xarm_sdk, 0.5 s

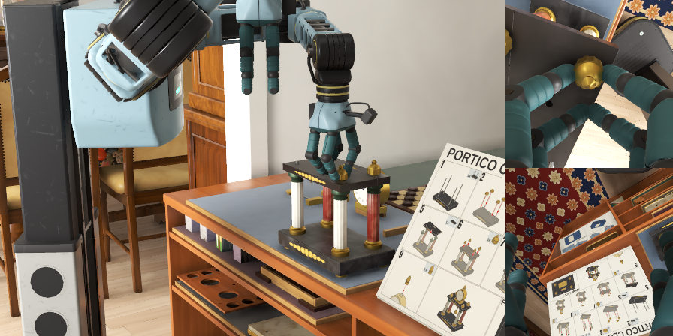R 268 -232 424, 0 0 -100, 0 100 0, 112, tips 19 -66 131, 19 66 131, -19 66 131, -19 -66 131. L 396 46 207, 0 0 -100, -66 -75 0, 18, tips 19 17 130, 19 -17 131, -19 -5 127, -19 5 127. Base. Camera 276 -1463 603, -2 97 -25, 100 1 -2
right.set_servo_cartesian([268.1, -231.9, 423.9, 180.0, -0.1, 180.0])
right.set_gripper_position(850)
right.move_thumb(18.6, -65.9, 131.1)
right.move_index(18.6, 65.7, 131.2)
right.move_middle(-18.6, 65.7, 131.2)
right.move_ring(-18.6, -65.7, 131.2)
left.set_servo_cartesian([395.9, 45.6, 207.3, -180.0, 0.3, -41.0])
left.set_gripper_position(135)
left.move_thumb(18.6, 16.7, 130.5)
left.move_index(18.6, -17.3, 130.7)
left.move_middle(-18.6, -5.4, 126.9)
left.move_ring(-18.6, 5.2, 126.7)
base.move(0.0, 0.0, 0.0)

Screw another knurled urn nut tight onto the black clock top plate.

right.set_servo_cartesian([268.4, -232.0, 423.9, 180.0, -0.1, 180.0])
left.set_servo_cartesian([416.6, 51.0, 207.8, -180.1, 0.1, -109.5])
left.set_gripper_position(20)
left.move_thumb(18.5, -0.3, 123.5)
left.move_index(18.6, 8.7, 118.7)
left.move_middle(-18.6, 7.0, 119.9)
left.move_ring(-18.6, -6.8, 119.8)
